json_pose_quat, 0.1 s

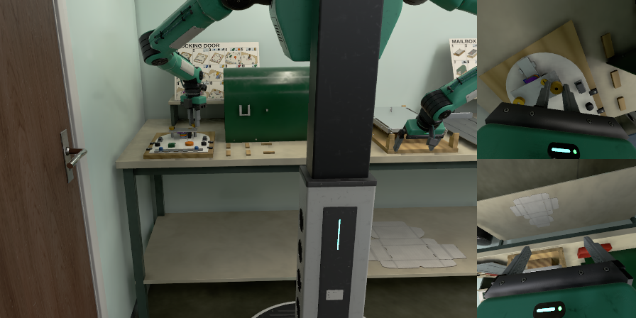R 200 -342 94, 59 0 -81, 0 100 0, 110. L 637 438 82, 0 0 -100, -61 -79 0, 25. Base. Camera -1178 272 532, 95 -1 -32, -2 -100 -1
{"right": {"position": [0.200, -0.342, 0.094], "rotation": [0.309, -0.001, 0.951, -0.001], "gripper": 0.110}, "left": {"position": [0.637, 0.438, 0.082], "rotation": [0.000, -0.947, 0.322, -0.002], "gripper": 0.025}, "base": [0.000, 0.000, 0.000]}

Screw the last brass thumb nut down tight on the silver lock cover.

{"left": {"position": [0.637, 0.437, 0.076], "rotation": [0.001, -0.947, 0.322, -0.001], "gripper": 0.014}}
